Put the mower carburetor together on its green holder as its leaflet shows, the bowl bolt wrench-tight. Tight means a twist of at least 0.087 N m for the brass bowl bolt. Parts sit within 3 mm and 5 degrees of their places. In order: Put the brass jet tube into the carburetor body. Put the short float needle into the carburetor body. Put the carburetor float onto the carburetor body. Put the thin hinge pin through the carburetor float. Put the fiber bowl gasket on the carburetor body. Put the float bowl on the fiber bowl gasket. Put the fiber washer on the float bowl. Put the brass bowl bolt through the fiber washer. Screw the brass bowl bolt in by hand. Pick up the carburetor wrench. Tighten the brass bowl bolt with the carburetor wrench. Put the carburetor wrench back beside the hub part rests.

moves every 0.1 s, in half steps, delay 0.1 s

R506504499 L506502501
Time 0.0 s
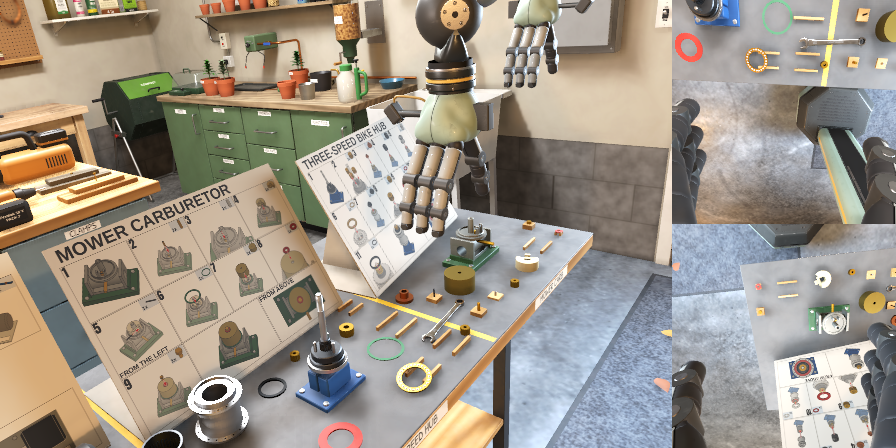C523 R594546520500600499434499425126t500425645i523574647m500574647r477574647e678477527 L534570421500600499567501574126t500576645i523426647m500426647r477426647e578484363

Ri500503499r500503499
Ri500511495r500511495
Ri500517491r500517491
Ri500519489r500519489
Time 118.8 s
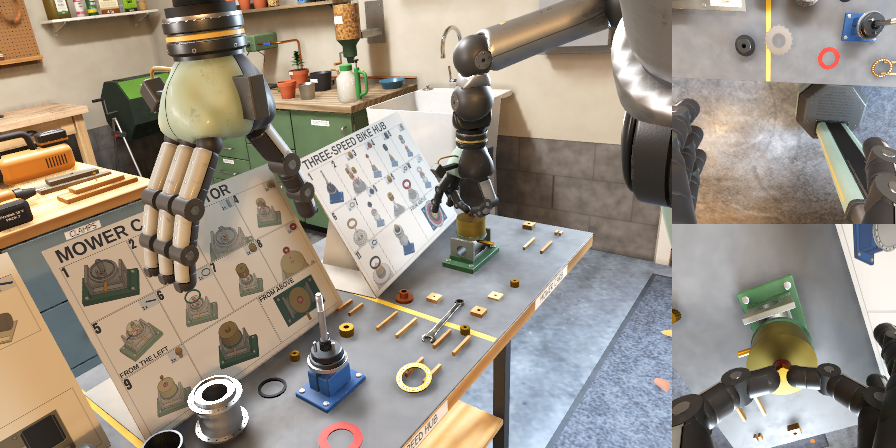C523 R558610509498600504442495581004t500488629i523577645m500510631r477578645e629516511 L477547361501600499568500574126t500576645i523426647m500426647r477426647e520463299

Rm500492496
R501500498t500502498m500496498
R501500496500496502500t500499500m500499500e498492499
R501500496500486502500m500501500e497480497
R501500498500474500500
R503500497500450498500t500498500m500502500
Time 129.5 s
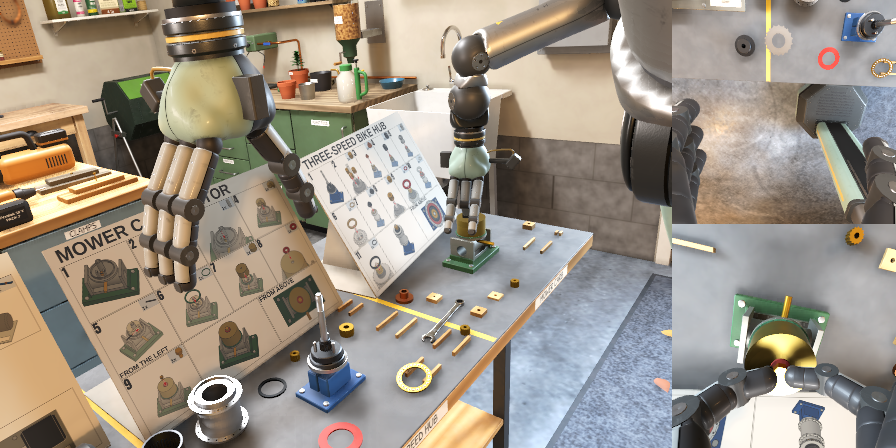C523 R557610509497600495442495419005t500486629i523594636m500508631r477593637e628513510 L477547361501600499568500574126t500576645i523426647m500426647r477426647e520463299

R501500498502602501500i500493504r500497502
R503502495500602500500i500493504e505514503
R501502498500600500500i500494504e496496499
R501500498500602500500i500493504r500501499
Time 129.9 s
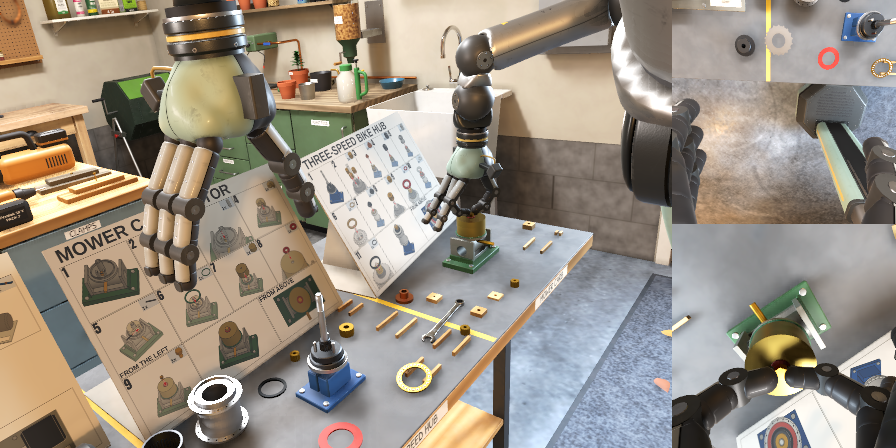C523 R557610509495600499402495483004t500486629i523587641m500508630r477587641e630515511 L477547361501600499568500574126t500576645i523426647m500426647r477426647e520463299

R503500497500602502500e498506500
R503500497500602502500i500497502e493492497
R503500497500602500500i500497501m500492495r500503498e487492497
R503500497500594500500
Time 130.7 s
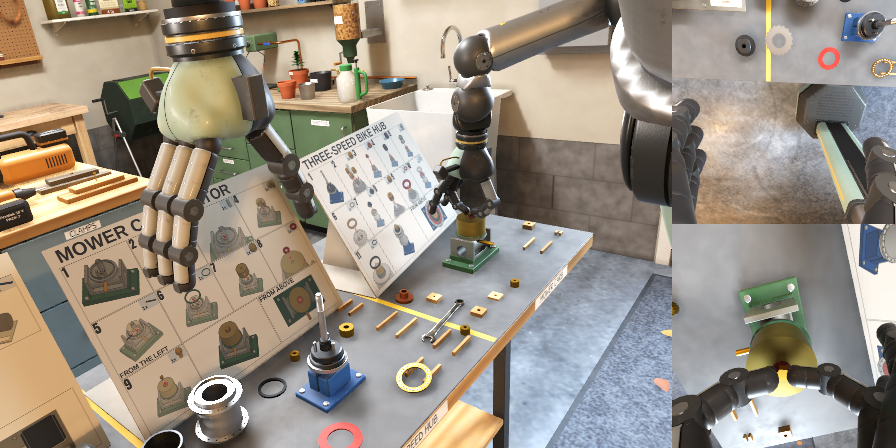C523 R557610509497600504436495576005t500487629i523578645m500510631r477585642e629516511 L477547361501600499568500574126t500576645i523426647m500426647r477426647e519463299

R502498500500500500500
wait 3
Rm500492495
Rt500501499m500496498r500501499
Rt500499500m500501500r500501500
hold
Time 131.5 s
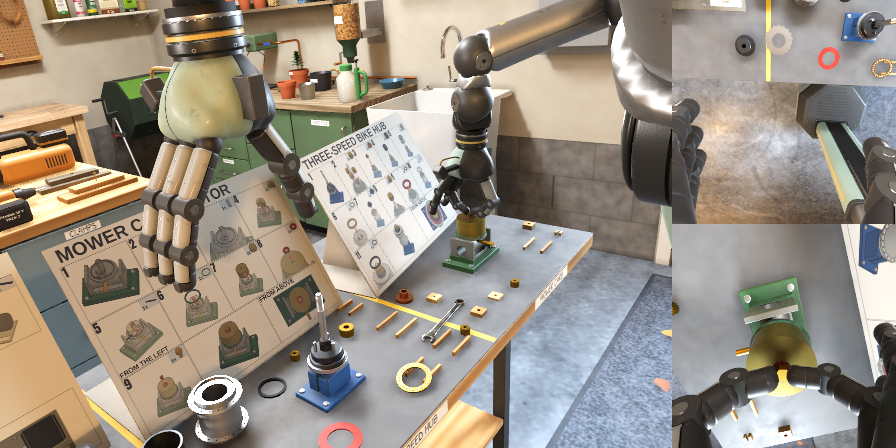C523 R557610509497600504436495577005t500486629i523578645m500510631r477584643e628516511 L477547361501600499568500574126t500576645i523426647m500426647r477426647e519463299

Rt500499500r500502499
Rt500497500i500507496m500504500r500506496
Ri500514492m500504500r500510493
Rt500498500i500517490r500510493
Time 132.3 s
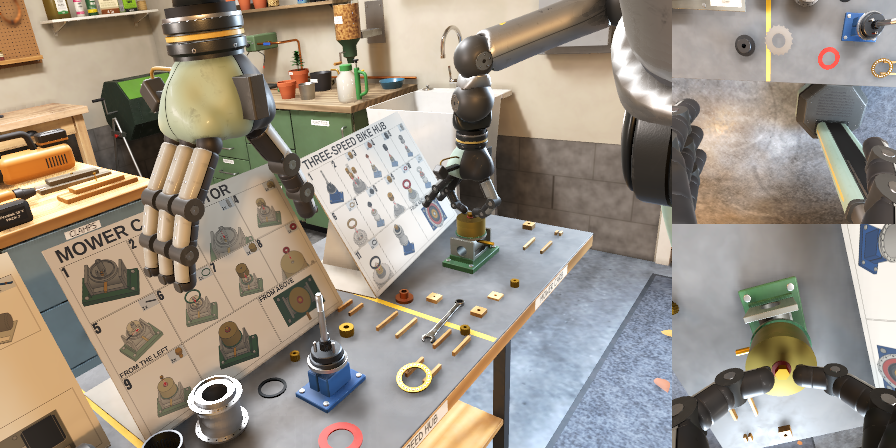C523 R557610509497600504436495577013t500484629i523600631m500514631r477600632e628516511 L477547361501600499568500574126t500576645i523426647m500426647r477426647e519463299

Rr500503497
Rm500501499
R503490497t500498500m500503499
R503480497500498500500i500502498m500503500e501480498
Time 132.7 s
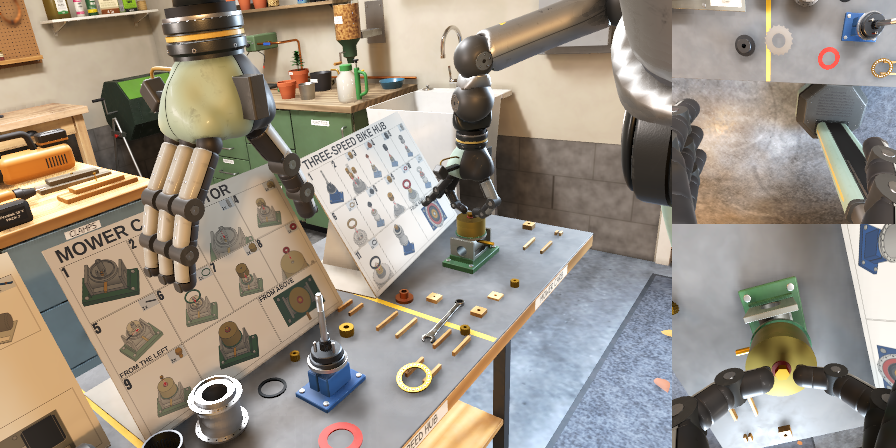C523 R557610509497600504436495576014t500483629i523599633m500515630r477602629e629515511 L477547361501600499568500574126t500576645i523426647m500426647r477426647e519463299

R501478496500486500500e497470495
R498482492500472500500e495476495
R496490484500456500500i500503498e491488496
R495496479502444500500e489492496
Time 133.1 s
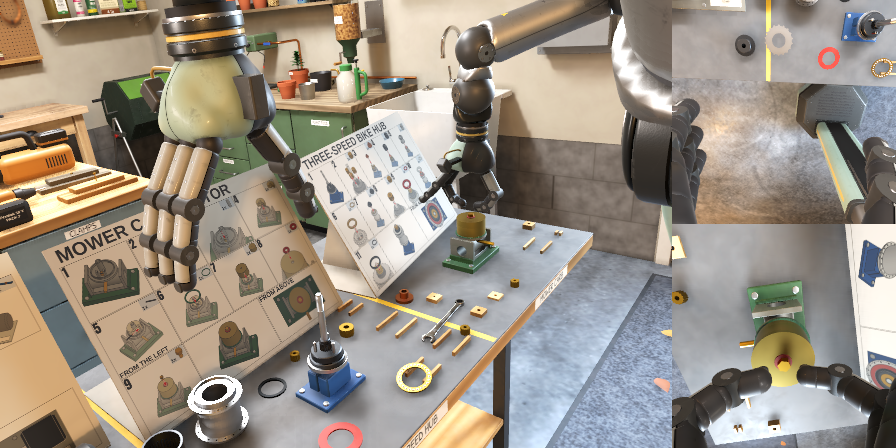C523 R557606507496600504421495562017t500482629i523598633m500517631r477602629e628510510 L477547361501600499568500574126t500576645i523426647m500426647r477426647e519463299

R491500469502436500500i500504496e485490495
R487502462502430500500i500503497
R484508458502428500500
R484512457502428501500
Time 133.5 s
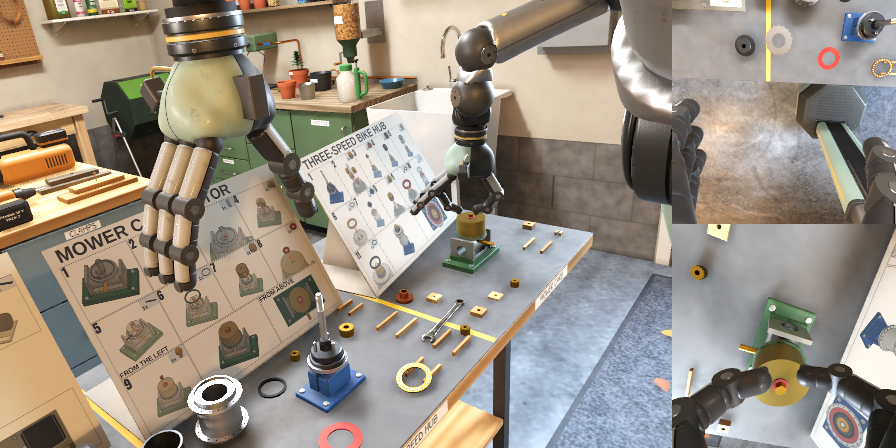C523 R553607500494600503401494514018t500482629i523602630m500517631r477602629e625509509 L477547361501600499568500574126t500576645i523426647m500426647r477426647e519463299

R485514454502428501500
R485514452502428501500
R482516451500428502500
R482516451500428502500
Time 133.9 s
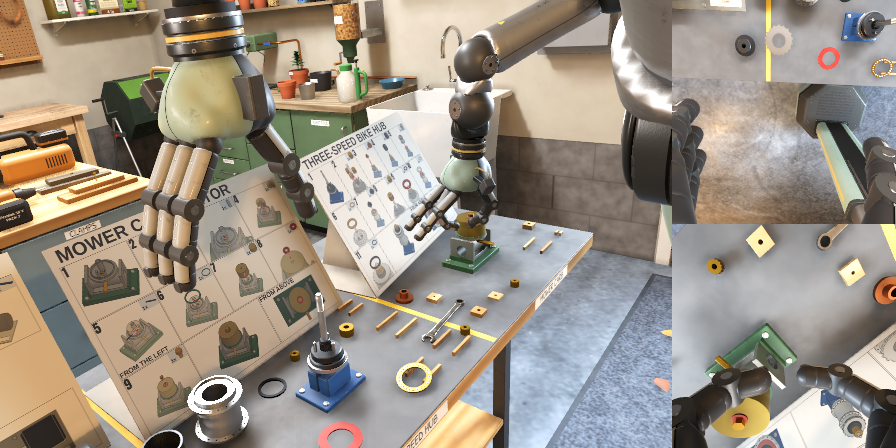C523 R549611489492600501409493459018t500482629i523602629m500517631r477602629e620509508 L477547361501600499568500574126t500576645i523426647m500426647r477426647e519463299

R483518453500428502500
R483520453501428504500
R482520451501428504500e464502488
R482520451500428502500e462500486
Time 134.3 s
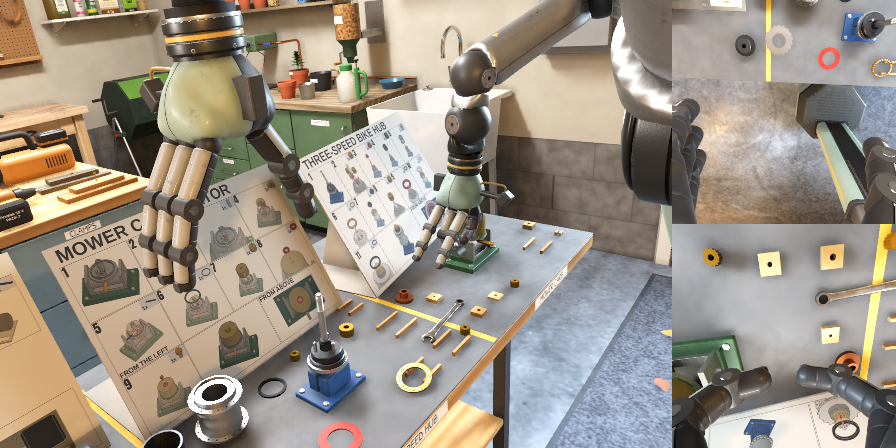C523 R545615479490599497444492417018t500482629i523602629m500517631r477602629e613510506 L477547361501600499568500574126t500576645i523426647m500426647r477426647e519463299

R483518453499428502500e461502484
R483520453499428502500e464504486
R481520455499428504500e459504481
R483522455499428502500e459506481
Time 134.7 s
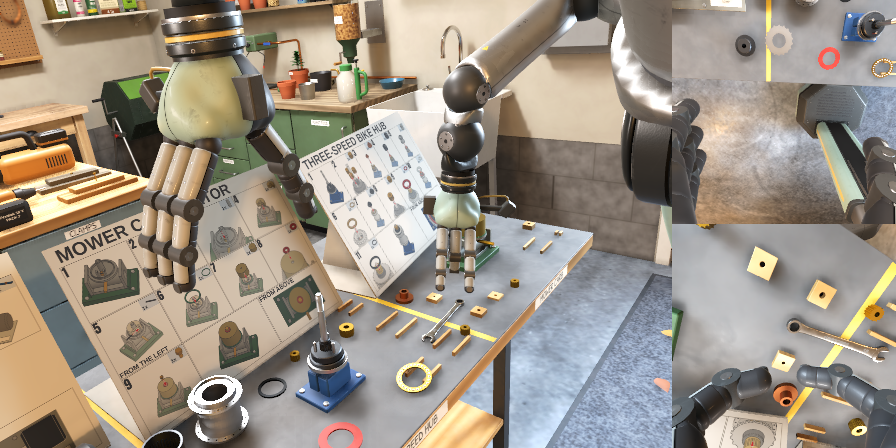C523 R540620468491599492497492400018t500482629i523602629m500517631r477602629e604511502 L477547361501600499568500574126t500576645i523426647m500426647r477426647e519463299

R484520457497428503500e455504475
R484520458497428503500
R486518464499430502500
R488518468499434502500
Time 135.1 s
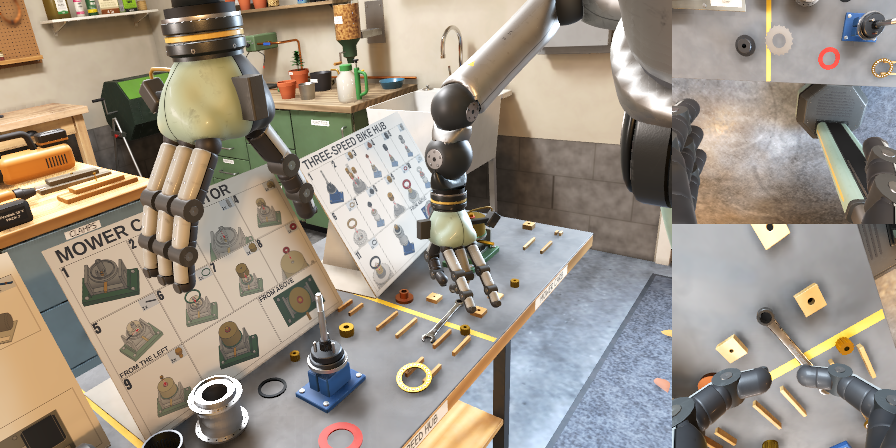C523 R536625459496599487549490414018t500482629i523602629m500517631r477602629e594511496 L477547361501600499568500574126t500576645i523426647m500426647r477426647e520463299

R492514473497442503500
R496510482498452500500
R498508492498464500500
R499504494498474500500
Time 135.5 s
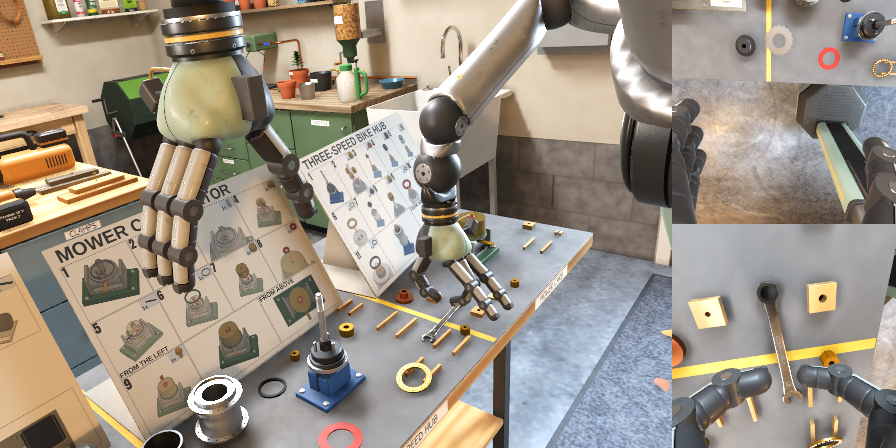C523 R535628454501599484578489438018t500482629i523602629m500517631r477602629e589512492 L477547360501600499568500574126t500576645i523426647m500426647r477426647e520463299

R501502498500486500500
R502498500
Re497494497
hold
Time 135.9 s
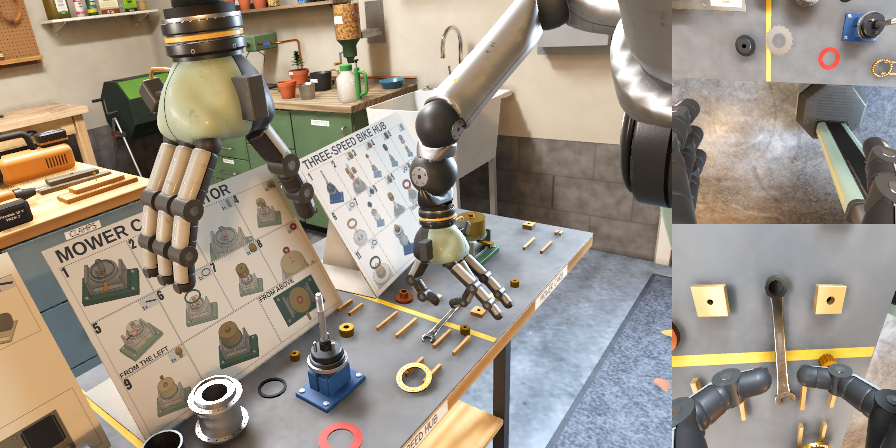C523 R534628454502599484581489443018t500482629i523602629m500517631r477602629e587511491 L477547361501600499568500574126t500576645i523426647m500426647r477426647e520463299

hold
hold
R504504499
R504508499e501518506
R504508499e504524509
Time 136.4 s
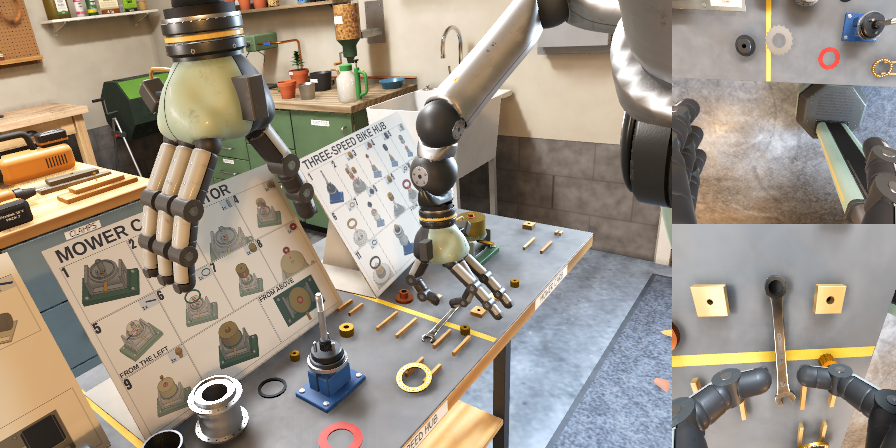C523 R535629454502599484581489443018t500482629i523602629m500517631r477602629e587512491 L477547361501600499568500574126t500576645i523426647m500426647r477426647e520463299

R504508501500502502500e504522507
R504510499
R504510499
R504508499
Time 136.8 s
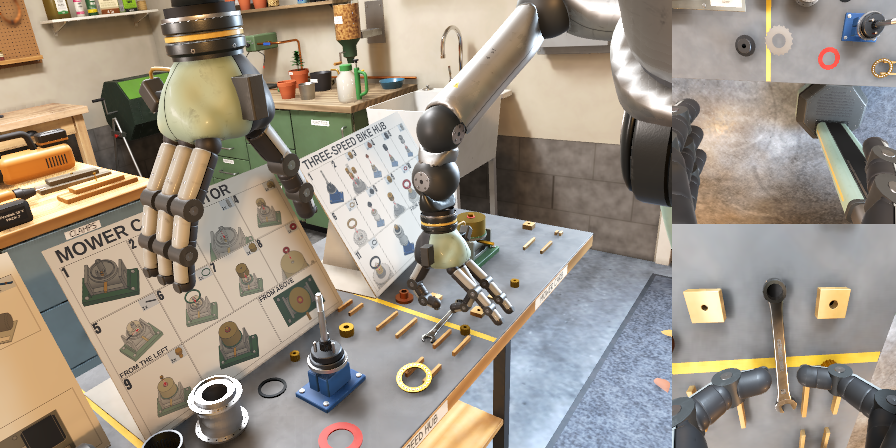C523 R535631454501599485581490442018t500482629i523602629m500517631r477602629e588516493 L477547361501600499568500574126t500576645i523426647m500426647r477426647e519463299

R504508499498502500500
R502510500
R502510501500500500500
R502508501
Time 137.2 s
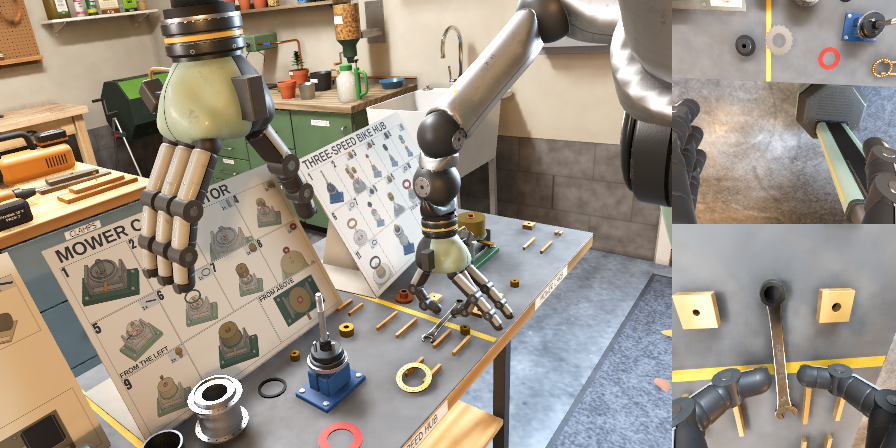C523 R535633454501599484580490441018t500482629i523602629m500517631r477602629e588517493 L477547361501600499568500574126t500576645i523426647m500426647r477426647e519463299

R502510500
R504510499
R504510499
R504498499
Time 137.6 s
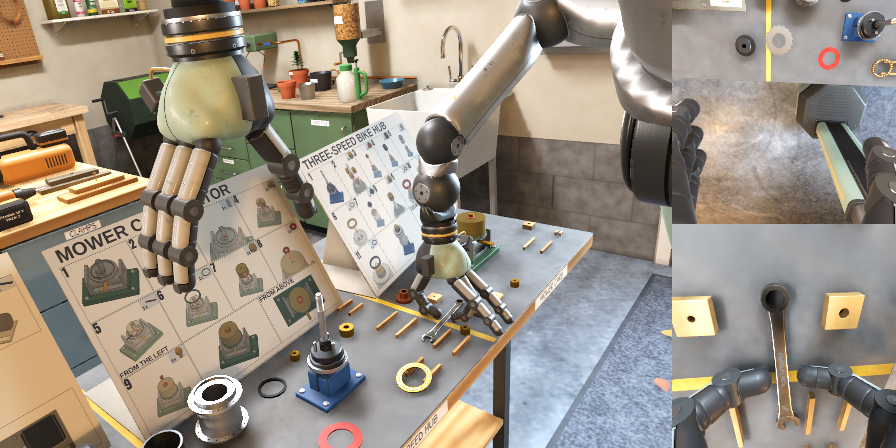C523 R535635454501599484581490442017t500482628i523602629m500517631r477602629e587519493 L477547360501600499568500574126t500576645i523426647m500426647r477426647e519463299

hold
R502498500t500499501
hold
hold
hold
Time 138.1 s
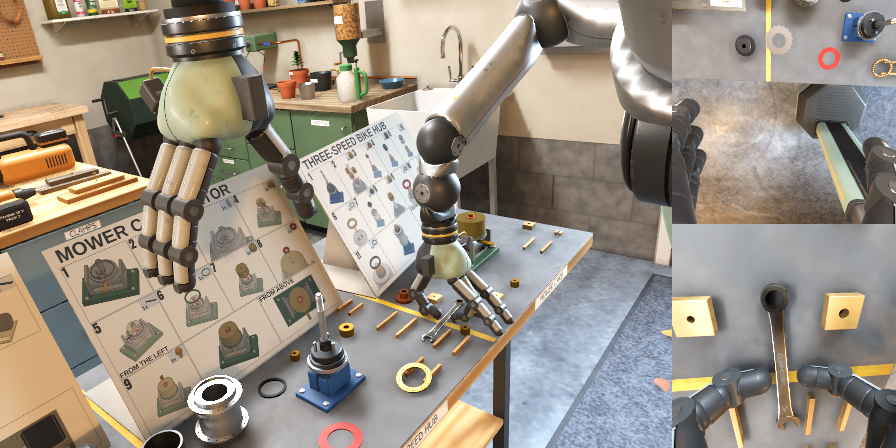C523 R535635454501599484581490442018t500482628i523602629m500517631r477602629e587519493 L477547361501600499568500574126t500576645i523426647m500426647r477426647e519463299

Rt500501501m500498500
Rt500504501m500495500
Rm500495500
Rt500504500m500495500
Rt500504500m500495500
Rm500495500
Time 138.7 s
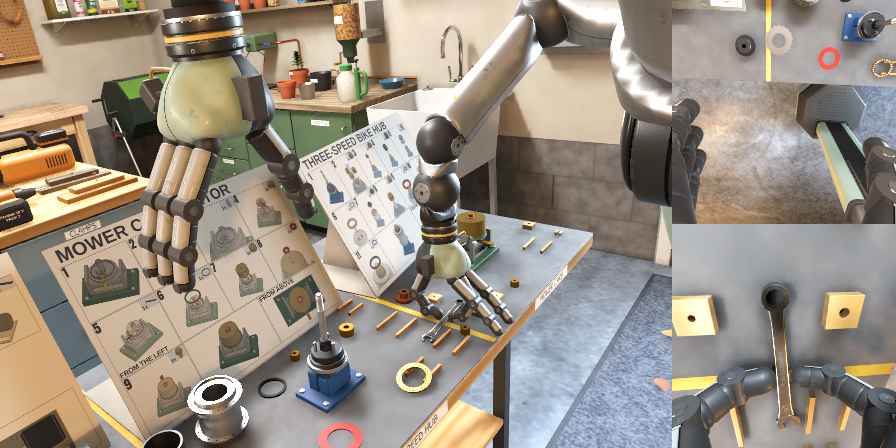C523 R535635454501599484581490442008t500486629i523602629m500512631r477602629e587519493 L477547361501600499568500574126t500576645i523426647m500426647r477426647e519463299

Rt500504500m500495500
Rt500500499m500498499
Rt500501498i500498502m500495497r500498502
Rt500502497i500495505m500494496r500494505
Rt500504498i500494505
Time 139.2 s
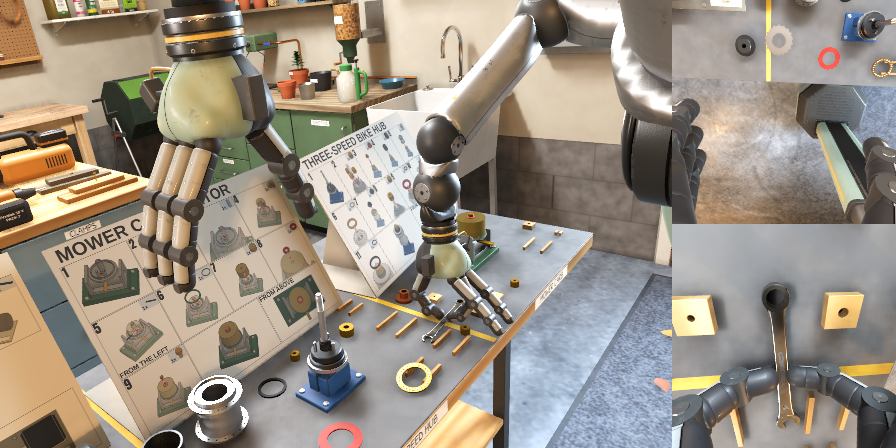C523 R535635454501599484581490442005t500486629i523602630m500509631r477602630e587519493 L477547361501600499568500574126t500576645i523426647m500426647r477426647e519463299

Ri500494505m500494497r500494505
Ri500494505m500493496r500494505
Rt500505498i500493505m500492496r500493505
Ri500493505r500493505
